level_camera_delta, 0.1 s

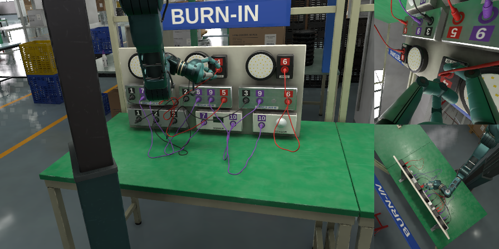R 104 352 1399, 84 24 49, -44 -24 87, 37, tips 0 30 106, 23 13 153, -21 12 153. Base. Camera 676, -3 39 92, 100 7 0

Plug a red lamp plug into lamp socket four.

R491494501500500500501t500500500i500500500m500500500 B500500500
